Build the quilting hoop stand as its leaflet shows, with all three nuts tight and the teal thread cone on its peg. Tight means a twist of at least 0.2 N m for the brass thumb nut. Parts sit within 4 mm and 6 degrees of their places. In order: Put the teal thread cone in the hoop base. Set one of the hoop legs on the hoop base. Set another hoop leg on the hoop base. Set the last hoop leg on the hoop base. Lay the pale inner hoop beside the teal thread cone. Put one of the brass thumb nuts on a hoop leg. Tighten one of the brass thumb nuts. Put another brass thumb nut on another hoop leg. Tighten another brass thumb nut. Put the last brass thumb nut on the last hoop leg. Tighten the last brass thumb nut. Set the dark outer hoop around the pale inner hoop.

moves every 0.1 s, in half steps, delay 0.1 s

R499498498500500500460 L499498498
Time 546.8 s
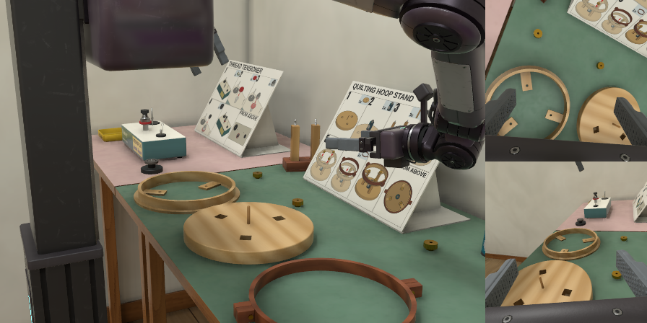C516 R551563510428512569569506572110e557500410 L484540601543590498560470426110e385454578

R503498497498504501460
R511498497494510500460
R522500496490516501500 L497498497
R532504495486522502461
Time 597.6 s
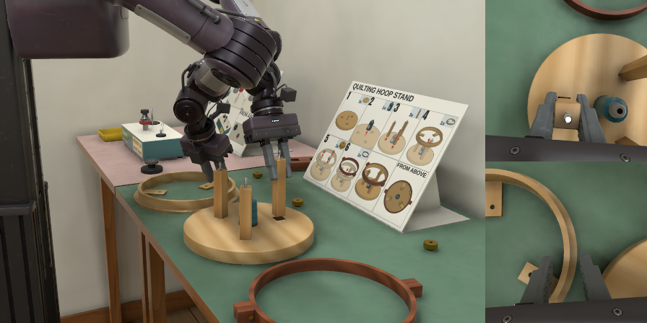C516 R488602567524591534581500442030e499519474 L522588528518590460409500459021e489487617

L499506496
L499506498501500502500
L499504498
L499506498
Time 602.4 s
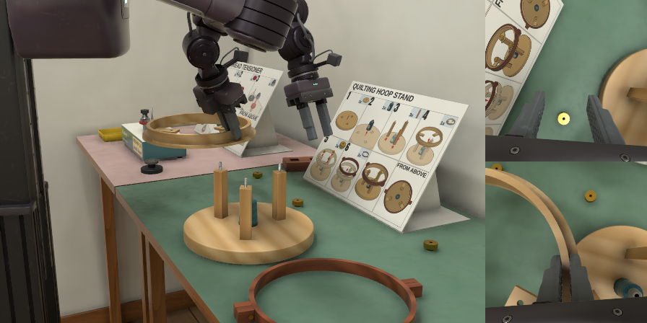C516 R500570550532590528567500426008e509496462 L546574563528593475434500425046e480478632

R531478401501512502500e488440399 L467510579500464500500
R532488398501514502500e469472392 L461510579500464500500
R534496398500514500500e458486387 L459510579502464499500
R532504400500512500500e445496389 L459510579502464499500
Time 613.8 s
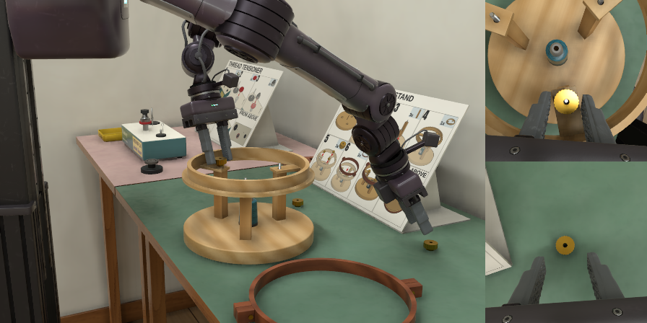C516 R589605504548587507515500401046e504507456 L491581533518596477422500437034e489487617

L498502499525500520500
L498502499525500520500e526488434
L498502501527500519500
L497500503520476517500
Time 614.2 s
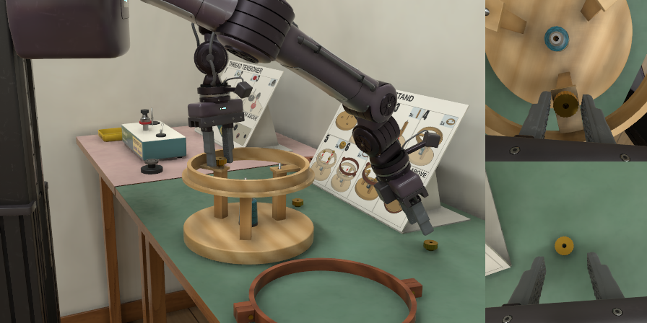C516 R589605504548587507515500401046e504507456 L491582533503600496422500437034e495484603

L496500501507434508500e506496477
L497500503502406501500e503494495
L497498503500396500500e499500498
L496498501500396500500e500498500
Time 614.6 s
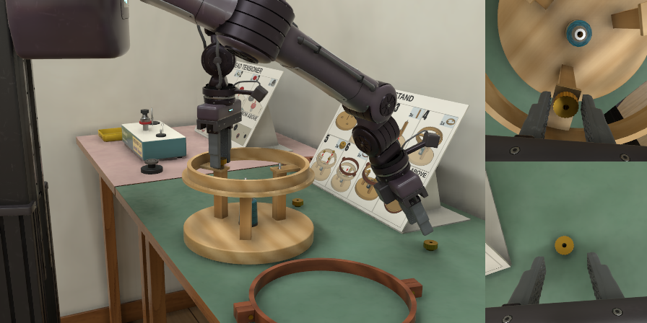C516 R589605504548587507515500401046e504507456 L490582533499600500474500403034e496484600

L498500501499396498500
L498500501499396498500e499500498
L498498501500396500500
L498498501500396500500e499500498
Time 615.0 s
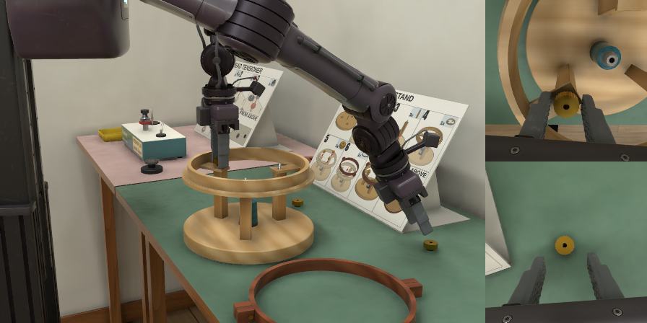C516 R589605504548587507515500401046e504507456 L491582533500600500551500414034e496485601

L496500501500394500500e501494496
L498498501500394500500
L498498501500396500500e500500500
L499500502500396500500e501494502
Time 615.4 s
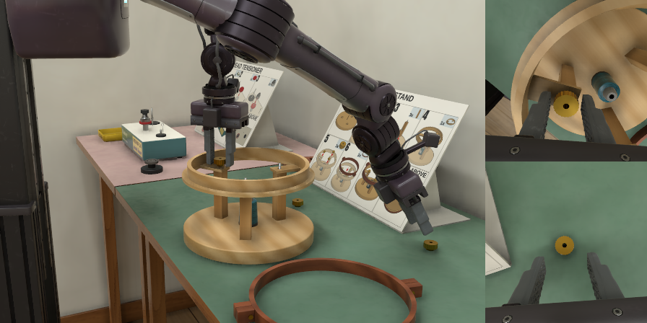C516 R589606504548587507515500401046e504507456 L491582533500600500599500488034e496485600

L498500501500396500500e499502498
L496500501500396500500e500500500
L496498501500396500500e499506502
L496498501500396500500e500498500
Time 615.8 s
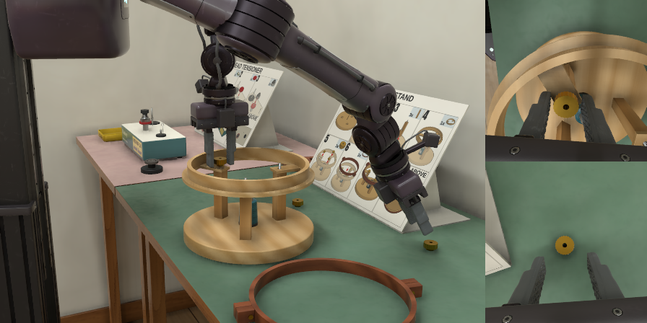C516 R589606504548587507515500401046e504507456 L490582533500600500584500555034e496485600

L498498501500396500500e499502498
L498498501500420500500
L498500501500462500500
L499500502500490500500
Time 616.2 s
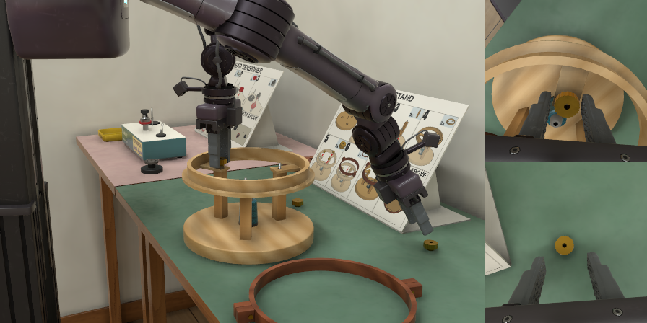C516 R589605504548587507515500401046e504507456 L491582533500600500541500591034e496486601

hold
L496498501500500500485
hold
hold
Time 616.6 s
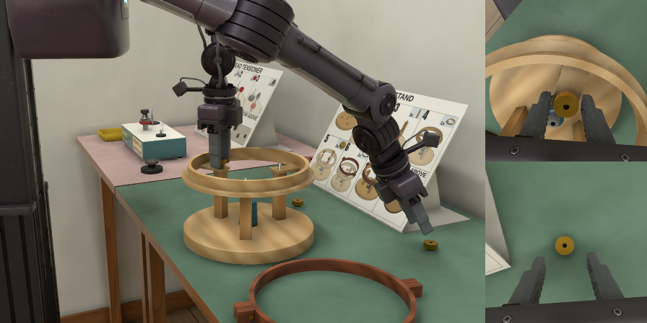C516 R589605504548587507515500401046e504507456 L490582533500600500541500591032e496486601

hold
hold
hold
L498500501500526500492
L498500501500570500500e504478493
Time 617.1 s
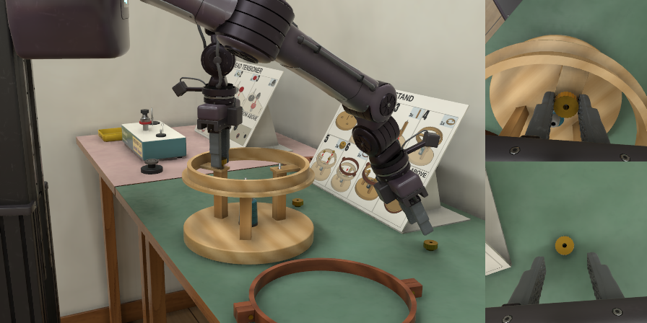C516 R589605504548587507515500401046e504507456 L490582533499600500554500584026e496486601

L498500501500598500500
L498500501500608500500
L498500501498608501500e505468490
L498500501498608501500
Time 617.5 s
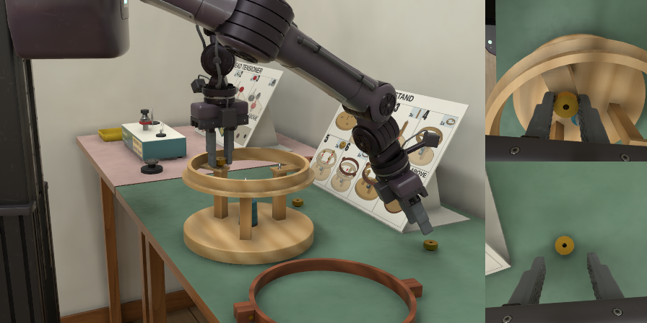C516 R589605504548587507515500401046e504507456 L491582533499600500596500528026e497479598

L498498501500610500500
L498498501499610498500
L498498501500608500500e501466483
L498498501500608500500
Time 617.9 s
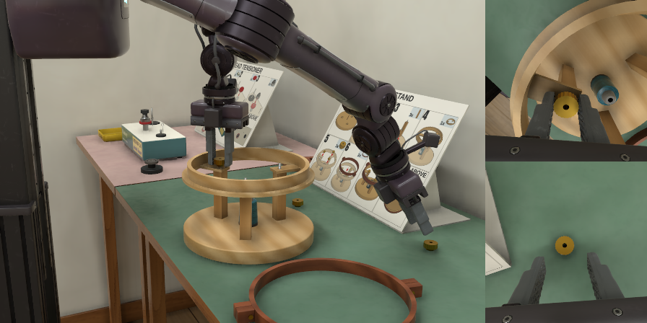C516 R589606504548587507515500401046e504507456 L491582533500600501579501439026e497472594

L498498501498608501500e499466482
L496498501498608501500
L496498501499608498500
L498498501499610498500e496466478
